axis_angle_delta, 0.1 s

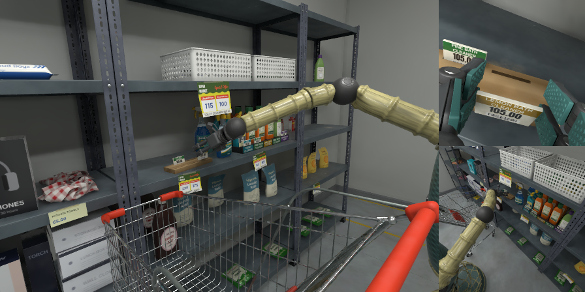R 999 270 456, 86 12 -49, 14 -99 0, 65. Base. Camera 90 964 709, 73 -65 -21, -67 -74 -4

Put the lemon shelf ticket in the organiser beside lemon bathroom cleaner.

position: -4.8 -1.7 0.1; rotation: -0.08 0.82 -0.57 0.9; gripper: 5.4
base: 0.0 0.0 0.0
